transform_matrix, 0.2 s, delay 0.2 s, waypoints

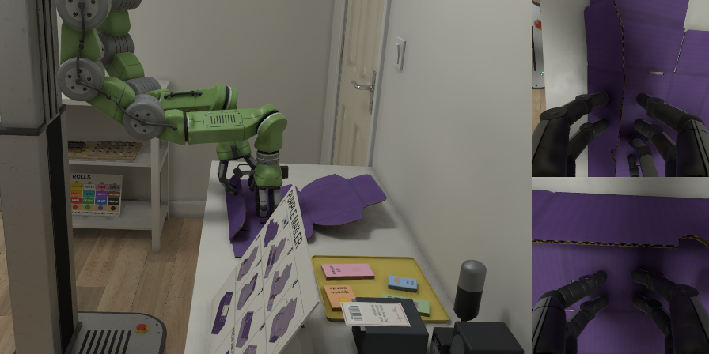R 522 -147 18, 4 0 -100, -12 99 -1, 28, tips 18 -23 146, 18 21 146, -18 23 147, -18 -23 147. L 453 -40 55, 24 2 -97, 96 12 24, 33, tips 18 26 147, 18 -23 146, -18 -22 146, -18 26 147. Base. Camera 421 -1680 689, 6 94 -34, 100 -4 5
right matrix: -0.992 -0.122 0.044 0.522 -0.122 0.992 -0.003 -0.147 -0.044 -0.008 -0.999 0.018; gripper: 0.028; thumb: 0.018 -0.023 0.146; index: 0.018 0.021 0.146; middle: -0.018 0.023 0.147; ring: -0.018 -0.023 0.147
left matrix: -0.121 0.963 0.242 0.453 0.993 0.119 0.024 -0.040 -0.006 0.243 -0.970 0.055; gripper: 0.033; thumb: 0.018 0.026 0.147; index: 0.018 -0.023 0.146; middle: -0.018 -0.022 0.146; ring: -0.018 0.026 0.147
base: 0.000 0.000 0.000

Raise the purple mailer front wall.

right matrix: -0.993 -0.114 0.039 0.519 -0.114 0.993 -0.001 -0.146 -0.038 -0.005 -0.999 0.007; gripper: 0.033; thumb: 0.018 -0.023 0.147; index: 0.018 0.028 0.149
left matrix: -0.123 0.969 0.214 0.408 0.992 0.120 0.027 -0.045 0.001 0.216 -0.976 0.063; gripper: 0.038; thumb: 0.018 0.027 0.147; index: 0.018 -0.027 0.146; middle: -0.018 -0.029 0.147; ring: -0.018 0.027 0.147
